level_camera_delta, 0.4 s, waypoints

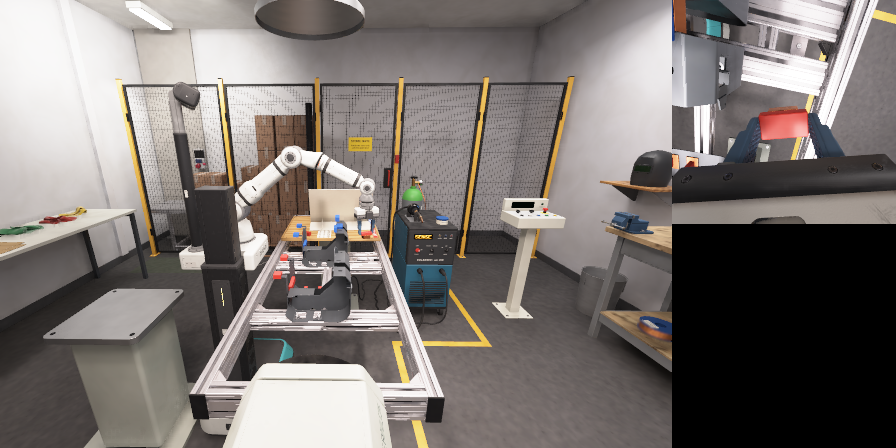R 146 442 1303, 0 100 4, 96 -1 28, 53. Base. Camera 638, 0 30 96, 100 0 0

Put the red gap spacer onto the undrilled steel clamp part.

R472472379499449503490 B500500500
